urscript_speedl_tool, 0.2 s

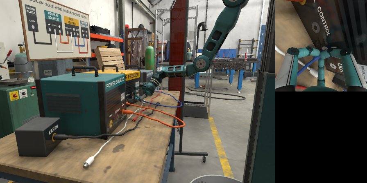R -18 295 1132, -75 61 28, 0 -41 91, 8, tips 0 -13 137, 5 3 132, -16 9 137. Base. Camera 344, 0 22 98, 100 1 0

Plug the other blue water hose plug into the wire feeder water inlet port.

speedl(in_tool([0.015, 0.008, -0.003, -0.21, 0.42, 0.04]), a=5)
rq_move(255)
set_thumb([0.000, 0.008, -0.006])
set_index([-0.016, -0.009, -0.014])
set_middle([0.012, -0.010, -0.010])
set_base([0.000, 0.000, 0.00])
